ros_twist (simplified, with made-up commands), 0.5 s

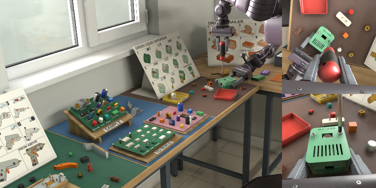R 454 -67 757, 20 87 -45, 97 -23 -1, 66. L 483 -39 950, 0 0 -100, 93 37 -1, 33. Base. Camera -827 1508 1478, 75 -56 -36, -62 -78 -6

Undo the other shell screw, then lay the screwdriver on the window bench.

right_twist: {linear: {x: 0.000, y: 0.000, z: 0.000}, angular: {x: 0.00, y: 0.00, z: 0.00}}
right_gripper: {position: 0.056}
left_twist: {linear: {x: -0.003, y: -0.009, z: 0.000}, angular: {x: 0.01, y: 0.00, z: 1.69}}
left_gripper: {position: 0.023}
cmd_vel: {linear: {x: 0.000, y: 0.000}, angular: {z: 0.000}}
